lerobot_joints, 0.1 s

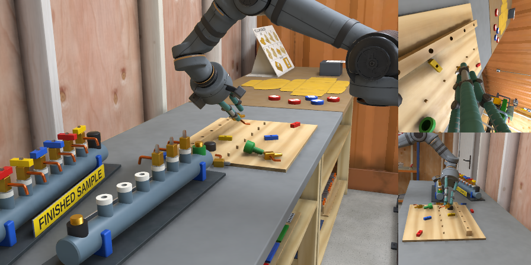R joints 3 9 57 79 -82 73 -16, 616 -329 93, -13 -77 -63, 44 -61 65, 21. Torso joints 732. Base. Camera 179 925 397, 39 -88 -27, -92 -40 -2
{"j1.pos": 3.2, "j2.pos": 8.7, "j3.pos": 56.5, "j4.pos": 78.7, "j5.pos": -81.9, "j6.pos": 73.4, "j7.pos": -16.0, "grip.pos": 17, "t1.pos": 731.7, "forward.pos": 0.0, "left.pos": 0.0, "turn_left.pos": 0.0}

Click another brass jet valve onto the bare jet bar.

{"j1.pos": 3.1, "j2.pos": 8.7, "j3.pos": 56.4, "j4.pos": 78.8, "j5.pos": -82.1, "j6.pos": 73.5, "j7.pos": -15.8, "grip.pos": 0, "t1.pos": 731.8, "forward.pos": 0.0, "left.pos": 2.2, "turn_left.pos": 0.0}
